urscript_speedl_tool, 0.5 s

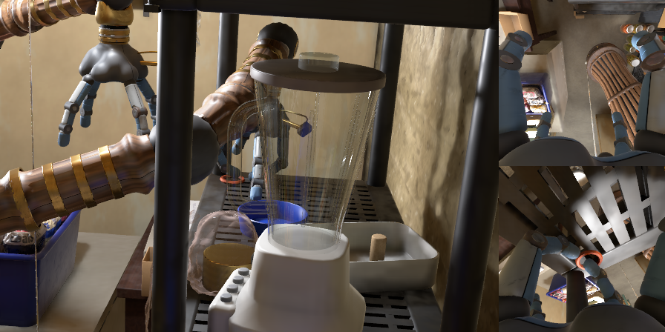R 15 455 1427, -18 98 0, -97 -18 -14, 17, tips 0 -18 163, 146 0 158, 0 18 163, -146 0 157. L -253 374 1439, 0 100 0, 67 0 -74, 195, tips 0 110 179, 110 0 179, 0 -110 179, -110 0 179. Camera 462, 2 29 96, 100 -6 0

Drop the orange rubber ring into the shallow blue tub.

speedl(in_tool([0.001, -0.002, 0.013, -0.02, -0.01, 0.00]), a=5) # right
rq_move(233) # right
set_thumb([0.000, -0.001, 0.003]) # right
set_index([0.000, 0.000, 0.000]) # right
set_middle([0.000, 0.000, 0.000]) # right
set_ring([0.000, 0.000, 0.000]) # right
speedl(in_tool([0.000, 0.001, 0.000, 0.00, 0.00, 0.00]), a=5) # left
rq_move(0) # left
set_thumb([0.000, 0.000, 0.000]) # left
set_index([0.000, 0.000, 0.000]) # left
set_middle([0.000, 0.000, 0.000]) # left
set_ring([0.000, 0.000, 0.000]) # left
